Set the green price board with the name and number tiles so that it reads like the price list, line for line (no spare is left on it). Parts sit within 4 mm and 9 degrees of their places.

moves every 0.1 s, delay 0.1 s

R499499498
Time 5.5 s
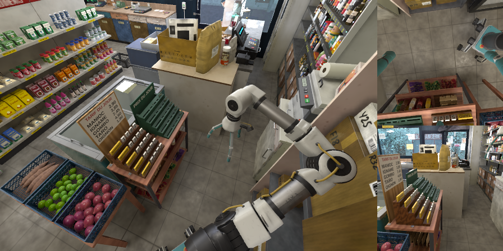C549 R547670364500600500414500448175t500404700i583548700m417548700e611615305

R499498498t500506500i495497500m505497500
R499497498t500512500i490494500m510494500
Rt500512500i490494500m510494500
Rt500511500i491495500m509495500
Rt500511500i490495500m510495500
Rt500511500i491495500m509495500
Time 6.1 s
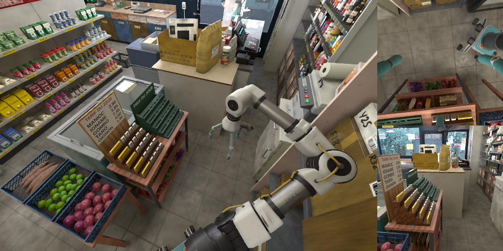C549 R547670364500600500414500448147t500421700i569540700m431540700e611615305

Rt500511500i491495500m509495500
Rt500511500i491494500m509494500
Rt500511500i491494500m509494500
Rt500511500i490494500m510494500
R499498498t500511500i490495500m510495500
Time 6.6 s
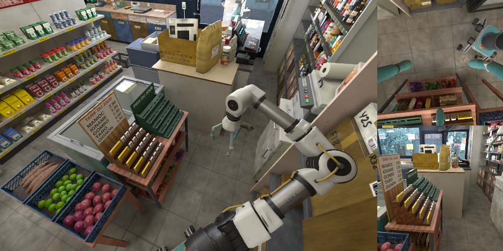C549 R547670364500600500414500448110t500440700i554531700m446531700e611615305

R499497497t500511500i490495500m510495500
Rt500512500i490494500m510494500
R499497497t500512500i490494500m510494500
Rt500512500i490494500m510494500
Rt500512500i489494500m511494500
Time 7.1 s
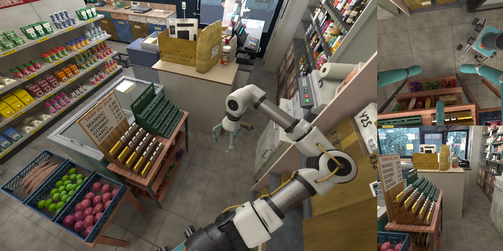C549 R547670364500600500414500448076t500457700i539523700m461523700e611615305

Rt500513500i489494500m511494500
Rt500513500i489494500m511494500
Rt500506500i489494500m511494500
Rt500505500i495497500m505497500 B501499501
Rt500502500 B503495504
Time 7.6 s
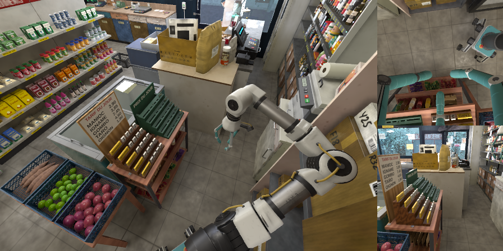C549 R547670364500600500414500448035t500477700i520512700m480512700e611615305

Rt500507498i494496498m506496498 B507489508
Rt500501500i498499500m502498500 B511482513
Ri499499500m501499500 B515475518
B519469522
B522464526
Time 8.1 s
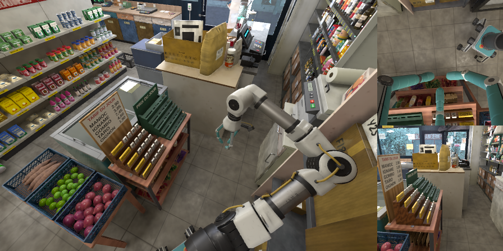C549 R549669365500600500414500448027t500480700i517510699m483510699e614616307

B525460530
B529457533
B532453536
B534449539
B536446542
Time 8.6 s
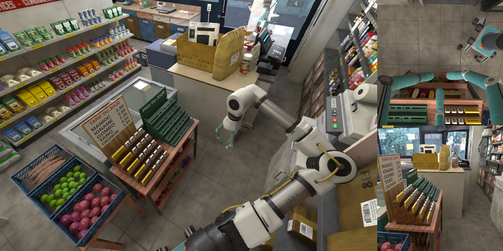C549 R548670365500600500414500448028t500480700i518510699m482510699e612616306

B538443543
B538442544
B539441545
B540441545
R497498498 B539441545
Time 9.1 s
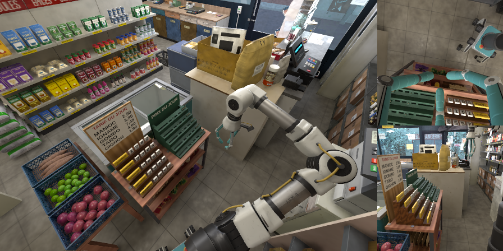C549 R547670364500600500414500448028t500480700i518510699m482510699e611615311

B538442544
B537443543
B536446541
B534449539
B532452536
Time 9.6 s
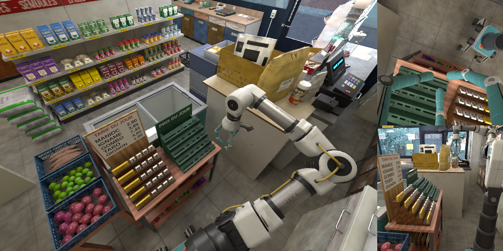C549 R546670364500600499414500448028t500480700i518510699m482510699e610615309

B529456533
B525461530
B522465527
B518470522
B515476517
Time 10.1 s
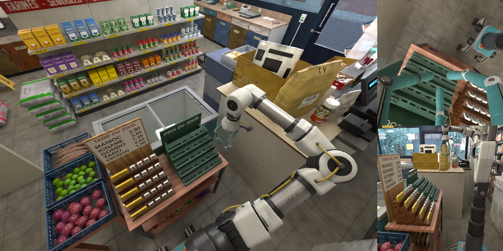C549 R546670363500600499414500448028t500480700i518510699m482510699e609614303

B511483513
B507489509
hold
hold
hold
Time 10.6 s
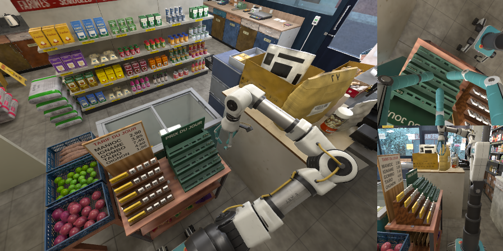C549 R545670362500600499414500448028t500480700i518510699m482510699e608614303

hold
hold
hold
hold
hold
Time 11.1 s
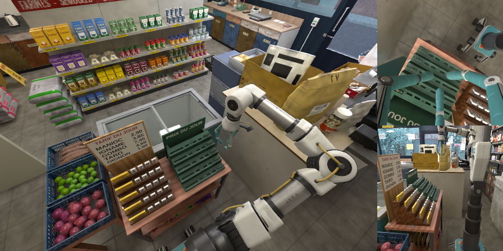C549 R547670364500600500414500448028t500480700i518510699m482510699e611615305

hold
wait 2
R499499498
R499500498500500501500
R499502499500500502500
R499505499499501504500
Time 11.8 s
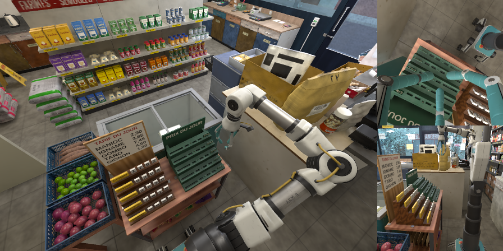C549 R547670364499600500414499448028t500480700i518510699m482510699e611616305

R498507500499501505500
R497510500498501507500e511530507
R494512501498500509500e512537509
R491515501497500510500e512543512
R487518502497500511500e511547513
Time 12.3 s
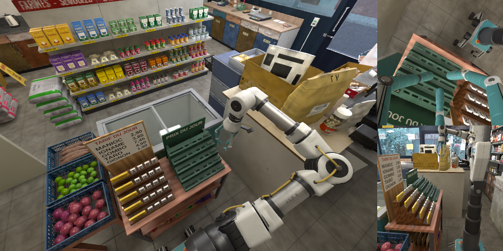C549 R545674365491600497414491449028t500480700i518510699m482510699e615626307

R482519502497499512500e508550516
R476520502496498513500e504554520
R470520502496496514500e499557524
R462519502496495515500e494558527
R454518501496493515500e487557531
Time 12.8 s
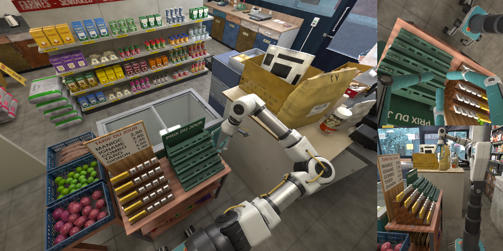C549 R536682365473596492419473448028t500480700i518510699m482510699e616647316

R446515500496491515500e481554535
R438515499496489514500e472549538
R431521500496487512500e466545539
R424529500498484510500e458542541
R418536499499481508500e449538543
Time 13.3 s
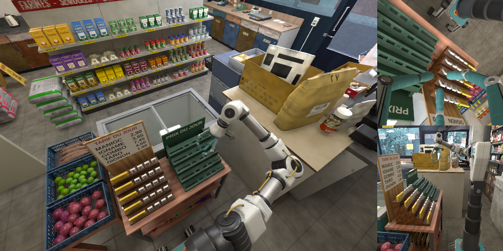C549 R516688365458589483431457441028t500480700i518510699m482510699e607665328

R412538494501478506500e442534543
R406537488503476505500e435528542
R403534481505475504500e431523539
R402531474507474502500e426514537
R403527468509474501500e423507533
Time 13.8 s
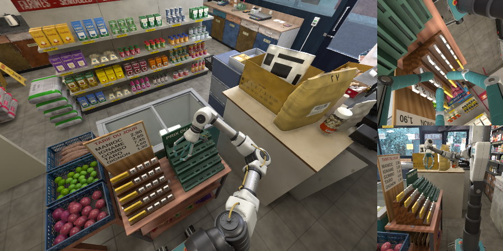C549 R482703362458586470456452424028t500480700i518510699m482510699e582679346

R407524462511473500500e421499529
R411522458513473499500e421493524
R418520455514473498500e421487519
R424519454515473497500e422482514
R431518455516474497500e426477509
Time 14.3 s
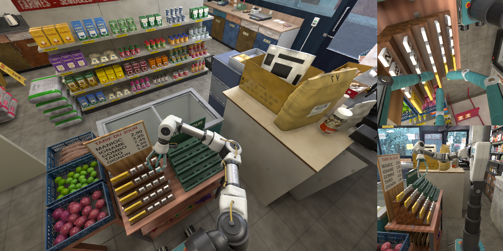C549 R447714348470590469487464408028t500480700i518510699m482510699e550678357

R439518457518475497500e430474504
R447517460518476497500e433474499
R454516463518477496500e439471496
R460515467518479496500e444471493
R466514472517481496500e447472490
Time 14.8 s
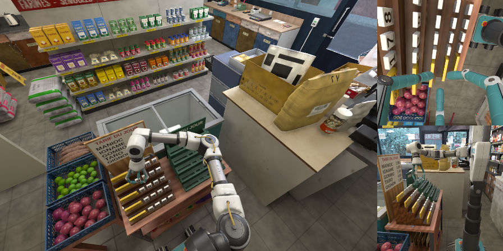C549 R423722332485598485522488403028t500480700i518510699m482510699e517666359

R471513476516483496500e455476489
R476511481515484496500e460479488
R480510484514486497500e467479489
R484508487512488497500e471483489
R488507490510491498500e479484491
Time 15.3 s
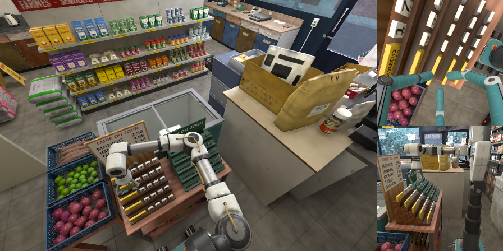C549 R413728325492600503544506410028t500480700i518510699m482510699e500657354

R491504493508493498500
R494502495
hold
R498500498501499500500
hold
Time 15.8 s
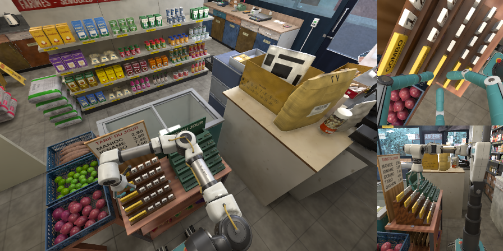C549 R410729324494599511550512414028t500480700i518510699m482510699e496654352

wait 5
R500500498
hold
hold
R500499499
hold
hold
R497508499
R493519499
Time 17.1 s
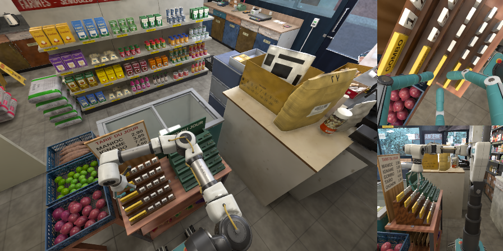C549 R410730324493599511551513415028t500480700i518510699m482510699e496654352

R489534498
R487545498
R487552498
R489554497
R493550497
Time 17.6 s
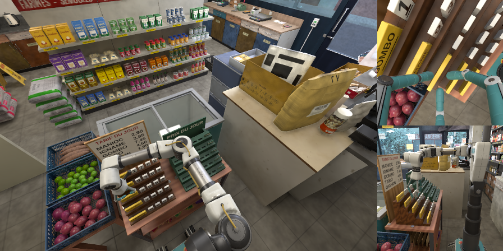C549 R406745324494599511551512415028t500480700i518510699m482510699e492661351

R496545497
R498537498501499501500
R499529498
R499518498
hold
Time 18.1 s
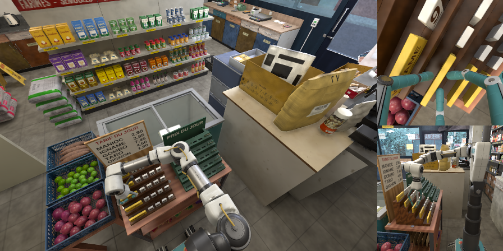C549 R405761323493599511551513415028t500480700i518510699m482510699e490670349

hold
R500500499
hold
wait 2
Rt500509500i490495500m510495500
hold
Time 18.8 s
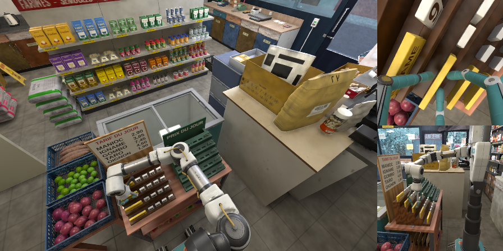C549 R405763323493599511551513415027t500480700i517510699m483510699e490672349

Ri492495500m508495500
Rt500507499i493495499m507495499
Rt500510497i491492498m509493498
Rt500513496i488490497m511491497
Rt500516494i487489495m513489495
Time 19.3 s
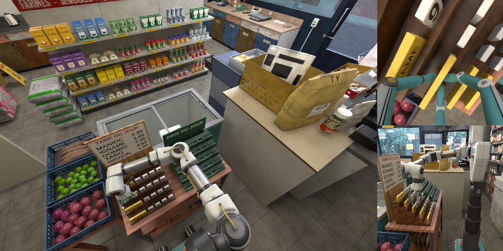C549 R405762324493599511551513415011t500486701i509506701m491506701e490672349

Rt500518493i487488493m514488493
Rt500519493i489488494m513488494
hold
hold
R500492499
R500483499
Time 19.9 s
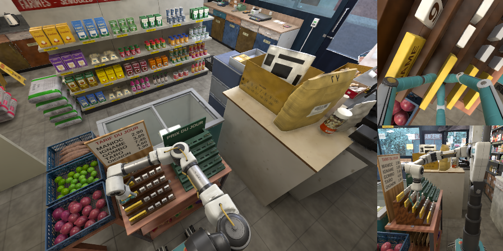C549 R405762324493599511551513415010t500487700i508507701m492506701e490672349

R500469498
R502457498
R508445497
R515440497
R529444502
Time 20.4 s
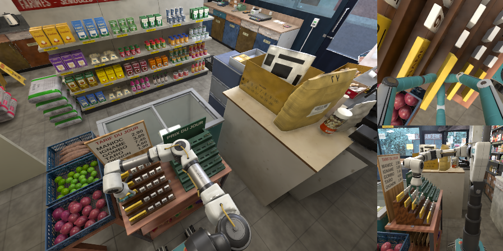C549 R406751323493599511551514415010t500487700i509506701m492506701e492665350

R542457509
R554478514e551486520
R561497516499500499500e559496520
R565510516e563501518
R566517516
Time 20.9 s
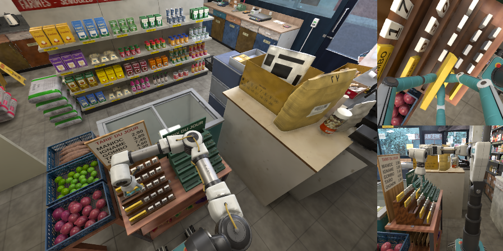C549 R424737328492599511551513415010t500487700i509506701m492506701e512658358

R567520516
R566519517
R566519516
R567520516
R566520516
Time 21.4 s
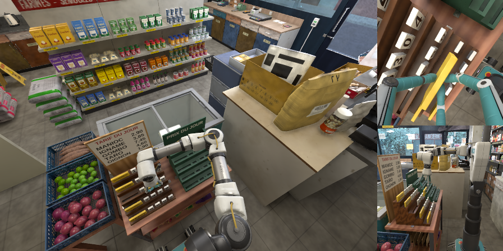C549 R450745335493599511551513415010t500487700i509506701m492506701e539661361

R566520516499500499500e574505490
R566519516
R566519516
R567519516
R566520516500500499500
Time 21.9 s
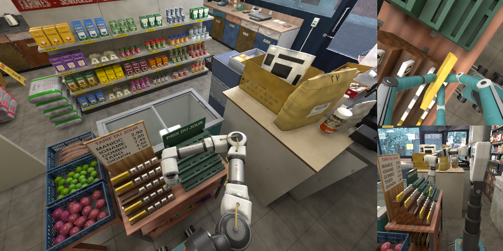C549 R473752341493599510551512415010t500487700i509506701m492506701e562663357

R565522516
R562525516
R553531515
R540536515e534506477
R526539511e516505488
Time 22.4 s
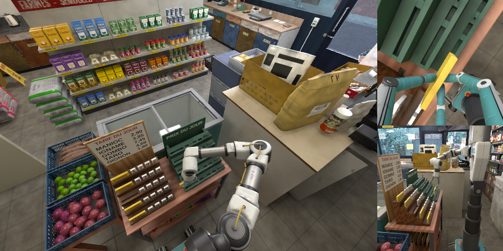C549 R499764349493599509551511415010t500487700i509506701m492506701e589666344

R514539508e504507496
R506533504
R502526501
R501516499
hold
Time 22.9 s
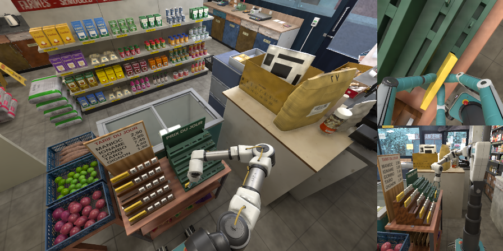C549 R505777352494599509552511415010t500487700i509506701m492506701e590668343

hold
hold
R499499498
hold
hold
R499500500496501498500
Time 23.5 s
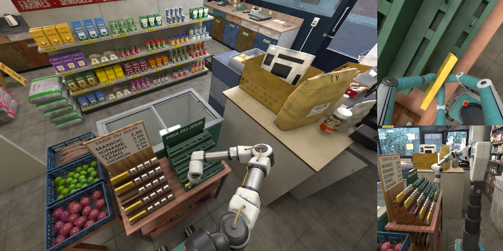C549 R505779352494599510552511415010t500487700i509506701m492506701e589669344

R499502501493501497500
R499503501493501497500
R499504500
R499503499
R500503498
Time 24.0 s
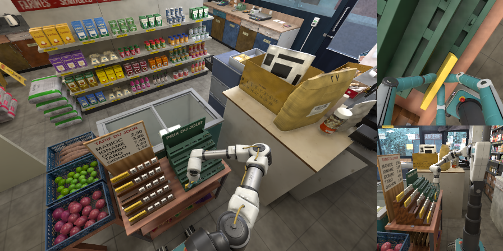C549 R505780352497600503551504414010t500487700i509506701m492506701e587669345

R500503498
R500504499
R499505499
R499506499
R499507499
